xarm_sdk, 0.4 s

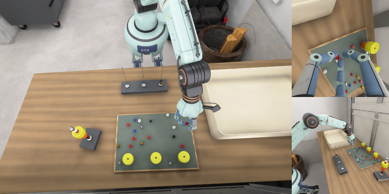R 671 140 89, 35 7 -93, 63 -76 18, 14, tips 0 -16 146, 13 7 145, -13 8 146. Base. Camera 842 -24 689, -46 -1 -89, 5 100 -4
arm.set_servo_cartesian([671.2, 140.1, 88.6, 169.2, -18.0, 42.8])
arm.set_gripper_position(85)
arm.move_thumb(0.0, -15.9, 146.2)
arm.move_index(12.5, 6.7, 145.3)
arm.move_middle(-12.7, 8.4, 146.3)
base.move(0.0, 0.0, 0.0)

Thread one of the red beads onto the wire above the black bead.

arm.set_servo_cartesian([598.8, 117.7, 143.6, 169.5, -17.4, 41.0])
arm.set_gripper_position(71)
arm.move_thumb(0.0, -14.8, 145.9)
arm.move_index(12.8, 7.1, 145.3)
arm.move_middle(-11.6, 6.8, 145.5)
base.move(-0.2, 0.1, 0.0)
